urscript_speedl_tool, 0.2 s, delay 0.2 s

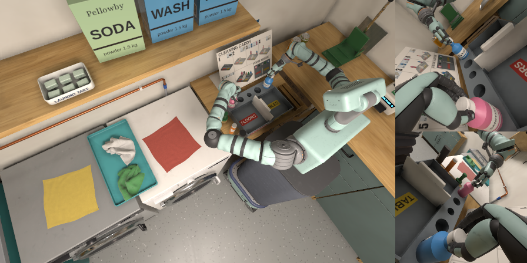R 523 1081 851, -1 100 0, -90 -1 -44, 20, tips 12 22 104, 16 55 105, 3 56 105. L 274 1096 695, 1 100 0, -70 1 -72, 20, tips 13 -23 104, 18 -55 105, 3 -56 105. Base. Camera 1234, 4 92 39, 100 -4 0

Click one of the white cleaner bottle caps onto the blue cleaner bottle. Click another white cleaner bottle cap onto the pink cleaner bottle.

speedl(in_tool([0.000, 0.000, 0.000, 0.00, 0.00, 0.00]), a=5) # right
rq_move(238) # right
set_thumb([-0.005, 0.000, 0.000]) # right
set_index([0.000, 0.000, 0.000]) # right
set_middle([0.000, 0.000, 0.000]) # right
speedl(in_tool([0.000, 0.000, 0.000, 0.00, 0.00, 0.00]), a=5) # left
rq_move(178) # left
set_thumb([0.001, 0.009, 0.001]) # left
set_index([-0.002, -0.005, 0.000]) # left
set_middle([0.000, -0.007, 0.000]) # left
set_base([0.000, 0.000, 0.00])
